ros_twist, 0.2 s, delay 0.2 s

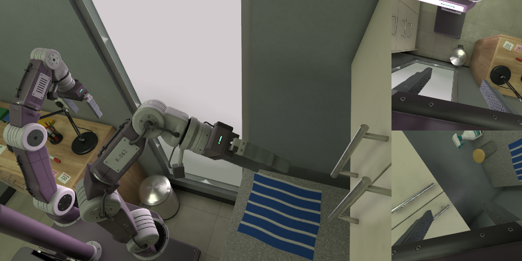R 221 -546 1550, 8 -88 -47, 32 47 -82, 110. L 388 187 1354, 0 0 -100, 0 100 0, 110. Camera -47 -559 2032, 52 32 -79, 34 -93 -15

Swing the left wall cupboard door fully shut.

finished: true
